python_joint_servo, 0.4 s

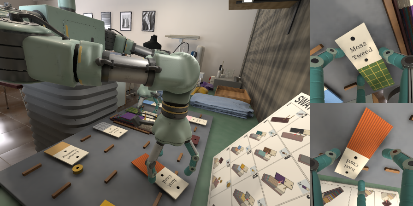R joints 80 25 -87 67 -130 103 116, 609 -184 49, 0 0 -100, 29 96 0, 92, tips 0 -55 147, 47 27 147, -47 27 147. L joints 74 37 -93 128 -141 107 -33, 366 134 29, 0 0 -100, 0 -100 0, 75, tips 0 47 147, 38 -23 147, -39 -24 147. Torso joints 346. Base. Camera 693 -482 330, -39 86 -34, 90 44 8
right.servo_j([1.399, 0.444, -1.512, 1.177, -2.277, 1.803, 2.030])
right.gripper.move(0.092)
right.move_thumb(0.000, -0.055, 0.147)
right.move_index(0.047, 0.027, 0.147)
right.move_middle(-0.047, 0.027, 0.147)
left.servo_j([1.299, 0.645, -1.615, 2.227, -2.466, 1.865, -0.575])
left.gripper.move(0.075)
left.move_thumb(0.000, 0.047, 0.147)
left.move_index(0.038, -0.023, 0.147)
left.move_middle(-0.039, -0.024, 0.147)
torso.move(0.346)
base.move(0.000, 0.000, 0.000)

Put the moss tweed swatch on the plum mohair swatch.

right.gripper.move(0.093)
right.move_index(0.047, 0.028, 0.147)
left.servo_j([1.324, 0.647, -1.602, 2.241, -2.443, 1.884, -0.575])
left.gripper.move(0.059)
left.move_thumb(0.000, 0.042, 0.146)
left.move_index(0.037, -0.020, 0.146)
left.move_middle(-0.036, -0.019, 0.146)
